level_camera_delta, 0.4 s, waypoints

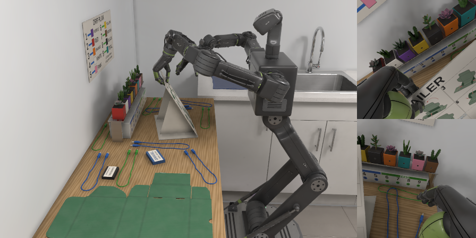R 45 565 1883, -14 90 -40, -95 0 33, 96, tips 15 -12 123, 21 106 124, 4 106 125, -13 107 122, -28 104 102. L -67 516 1593, 28 96 6, 96 -28 0, 0, tips 16 -41 123, 21 -55 125, 4 -53 125, -12 -51 122, -28 -53 109. Base. Camera 764, 0 41 91, 100 1 0

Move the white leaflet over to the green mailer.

R500500500501500500500t500500500i500500500 L520490500500500500500t503476489i499512495m501506497r500505498l501501500 B500500500
